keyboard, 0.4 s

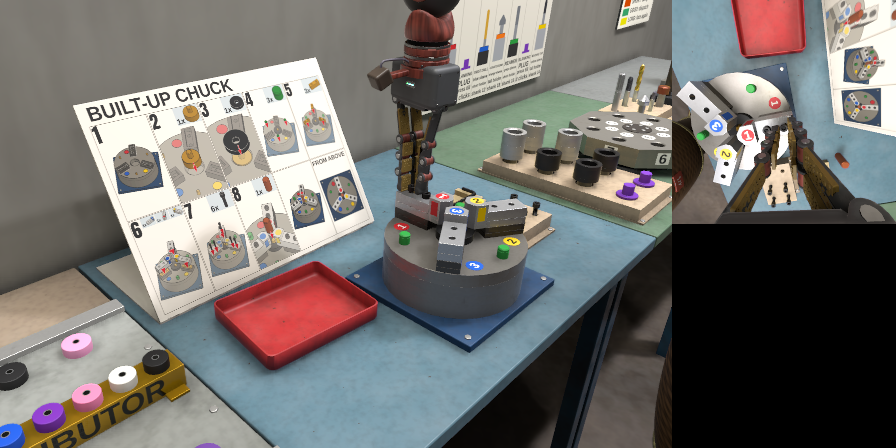R 126 358 821, 0 100 0, -58 0 81, 12. Camera 507, 0 47 88, 100 -1 0

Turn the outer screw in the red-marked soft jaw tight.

> a2 r1 w2 q29 z15
